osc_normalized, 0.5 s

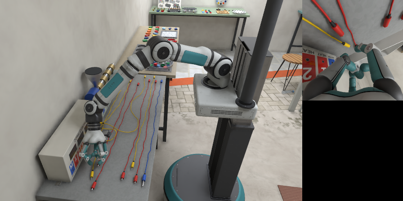R 622 440 63, -10 59 -80, -14 79 60, 38, tips 0 28 100, 20 -6 146, 16 22 107, -16 21 108, -20 -6 146. Base. Camera 290 1096 872, 9 -82 -56, -99 -11 0

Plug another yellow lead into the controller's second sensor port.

[0.020, 0.029, -0.046, 0.054, 0.016, -0.043, 0.51, 0.000, 0.000, 0.000, 0.000, 0.000, 0.000, 0.000, 0.000, 0.000, 0.000, 0.000, 0.000, 0.000, 0.000, 0.000, 0.000, 0.000, 0.000]
